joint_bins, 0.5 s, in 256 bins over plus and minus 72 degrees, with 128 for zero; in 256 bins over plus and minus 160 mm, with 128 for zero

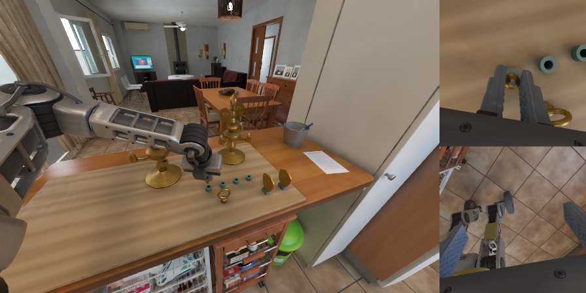R joints 121 72 -96 119 -70 105 -130, 340 -300 217, 0 0 -100, 0 -100 0, 110. L joints 109 49 -116 119 -110 69 84, 465 205 76, 40 7 -91, 17 -98 0, 16. Torso joints 473. Base. Head 20 31. Camera 124 31 429, 80 30 -52, 35 -94 0

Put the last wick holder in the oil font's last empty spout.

128 128 128 128 128 128 128 255 146 157 134 142 143 143 107 1 128 128 128 128 128 128
